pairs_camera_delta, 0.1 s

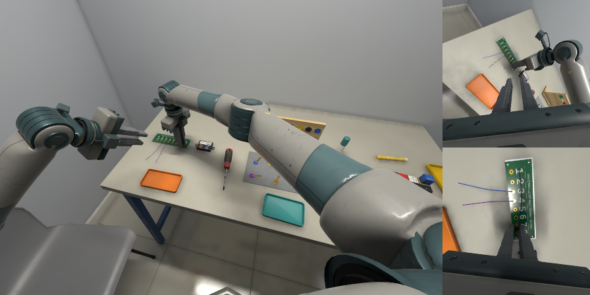R -184 -21 879, 0 69 72, 48 -63 61, 13. L -264 -31 622, 31 2 95, 52 -84 -16, 20. Camera 1441, 0 -69 -72

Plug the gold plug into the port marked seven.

R: position x=+0 y=-1 z=-1 rotation rx=-0.1 ry=+0.1 rz=+0.0 grip=+5 | L: position x=+0 y=+0 z=+0 rotation rx=+0.1 ry=+0.0 rz=+0.1
